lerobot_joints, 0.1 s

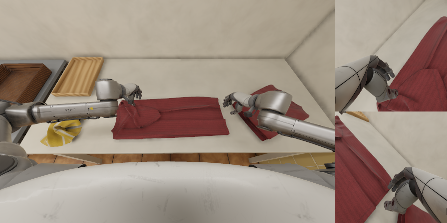R joints 5 79 -41 135 26 -47 51, 460 -340 107, 0 -1 -100, 94 35 0, 36, tips 14 25 134, 25 77 135, 7 77 136, -11 76 131. L joints 39 61 -71 134 20 -67 69, 511 178 114, -1 1 -100, -94 34 1, 35, tips 14 -25 134, 25 -76 135, 6 -76 135, -11 -77 131. Torso joints 793. Base. Head 0 60. Camera 120 -1 674, 49 0 -87, 0 -100 0
{"right_j1.pos": 5.1, "right_j2.pos": 79.1, "right_j3.pos": -41.3, "right_j4.pos": 135.0, "right_j5.pos": 25.8, "right_j6.pos": -46.5, "right_j7.pos": 50.8, "right_grip.pos": 34, "right_thumb_x.pos": 14.3, "right_thumb_y.pos": 24.9, "right_thumb_z.pos": 134.3, "right_index_x.pos": 24.5, "right_index_y.pos": 76.6, "right_index_z.pos": 135.5, "right_middle_x.pos": 6.8, "right_middle_y.pos": 76.7, "right_middle_z.pos": 135.7, "right_ring_x.pos": -11.4, "right_ring_y.pos": 76.4, "right_ring_z.pos": 131.1, "left_j1.pos": 38.7, "left_j2.pos": 61.5, "left_j3.pos": -70.6, "left_j4.pos": 133.7, "left_j5.pos": 19.9, "left_j6.pos": -66.8, "left_j7.pos": 69.4, "left_grip.pos": 34, "left_thumb_x.pos": 14.4, "left_thumb_y.pos": -25.2, "left_thumb_z.pos": 134.4, "left_index_x.pos": 24.8, "left_index_y.pos": -76.4, "left_index_z.pos": 135.3, "left_middle_x.pos": 6.0, "left_middle_y.pos": -76.4, "left_middle_z.pos": 135.1, "left_ring_x.pos": -11.2, "left_ring_y.pos": -76.8, "left_ring_z.pos": 131.3, "t1.pos": 792.9, "forward.pos": 0.0, "left.pos": 0.0, "turn_left.pos": 0.0, "pan.pos": 0.1, "tilt.pos": 60.3}

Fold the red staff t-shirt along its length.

{"right_j1.pos": 5.9, "right_j2.pos": 81.8, "right_j3.pos": -43.3, "right_j4.pos": 134.6, "right_j5.pos": 29.6, "right_j6.pos": -40.1, "right_j7.pos": 44.2, "right_grip.pos": 35, "right_thumb_x.pos": 14.6, "right_thumb_y.pos": 24.4, "right_thumb_z.pos": 134.3, "right_index_x.pos": 24.5, "right_index_y.pos": 76.9, "right_index_z.pos": 135.6, "right_middle_x.pos": 6.8, "right_middle_y.pos": 76.7, "right_middle_z.pos": 135.7, "right_ring_x.pos": -11.4, "right_ring_y.pos": 76.5, "right_ring_z.pos": 131.1, "left_j1.pos": 42.3, "left_j2.pos": 57.2, "left_j3.pos": -71.7, "left_j4.pos": 130.6, "left_j5.pos": 22.6, "left_j6.pos": -64.6, "left_j7.pos": 64.4, "left_grip.pos": 34, "left_thumb_x.pos": 14.6, "left_thumb_y.pos": -25.2, "left_thumb_z.pos": 134.4, "left_index_x.pos": 24.8, "left_index_y.pos": -76.4, "left_index_z.pos": 135.3, "left_middle_x.pos": 6.0, "left_middle_y.pos": -76.4, "left_middle_z.pos": 135.1, "left_ring_x.pos": -11.2, "left_ring_y.pos": -76.5, "left_ring_z.pos": 131.8, "t1.pos": 792.9, "forward.pos": -0.2, "left.pos": 0.0, "turn_left.pos": 0.0, "pan.pos": 0.0, "tilt.pos": 60.3}
